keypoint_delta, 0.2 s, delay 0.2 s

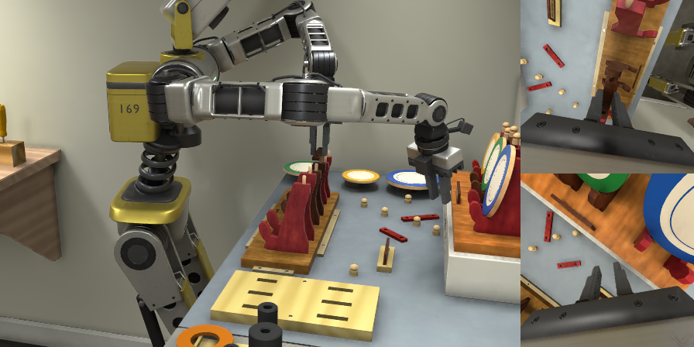R 392 487 1341, 25 95 19, 58 1 -81, 23. L 144 438 1524, 0 100 0, -97 0 26, 16. Base. Camera 640, 0 31 95, 100 0 0

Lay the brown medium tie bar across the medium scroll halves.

R500500500 L500516501515500493483500501 B500500500
